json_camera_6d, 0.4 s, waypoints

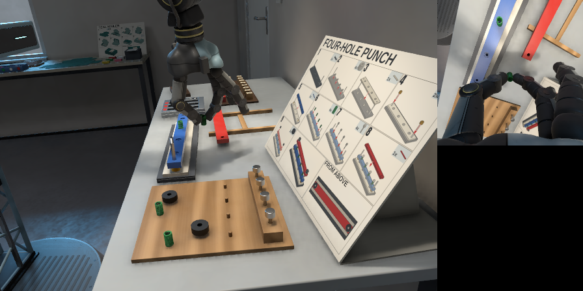R -38 -75 787, 12 83 55, 89 -34 32, 8, tips 0 -17 176, 30 95 176, 0 15 178, -30 95 176. Base. Camera 360, -8 -91 -40
{"arm": {"position": [-0.038, -0.075, 0.787], "rotation": [-0.447, -0.452, 0.772, 0.886, -0.339, 0.316], "gripper": 0.008, "thumb": [0.000, -0.017, 0.176], "index": [0.030, 0.095, 0.176], "middle": [0.000, 0.015, 0.178], "ring": [-0.030, 0.095, 0.176]}, "base": [0.000, 0.000, 0.000]}

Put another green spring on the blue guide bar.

{"arm": {"position": [-0.102, -0.147, 0.914], "rotation": [-0.124, -0.591, 0.797, 0.979, -0.203, 0.001], "gripper": 0.000, "thumb": [0.000, -0.011, 0.174], "index": [0.030, 0.095, 0.176], "middle": [0.000, 0.006, 0.175], "ring": [-0.030, 0.095, 0.177]}, "base": [0.000, 0.000, 0.000]}
